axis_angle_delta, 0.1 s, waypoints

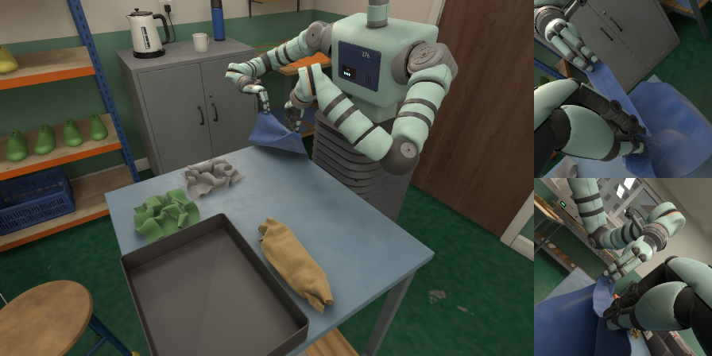R 396 -132 129, -5 61 -79, 3 79 61, 0, tips 12 37 105, 18 41 105, 3 42 107. L 395 36 134, -6 4 -100, -2 100 4, 0, tips 15 -34 106, 23 -42 105, 7 -41 106. Base. Camera 912 711 576, -42 -68 -60, -85 53 -1

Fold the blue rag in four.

right position: 5.5 1.3 7.0; rotation: -0.60 0.79 -0.08 0.8; thumb: 0.4 3.1 -1.4; index: -0.3 -1.9 -1.0; middle: 0.1 -1.2 -0.6
left position: 5.5 1.3 7.0; rotation: -0.79 0.44 -0.43 1.3; thumb: -0.1 -2.4 -1.0; index: -0.7 1.2 -0.5; middle: -0.2 0.9 -0.4
base: 0.0 -0.1 0.0
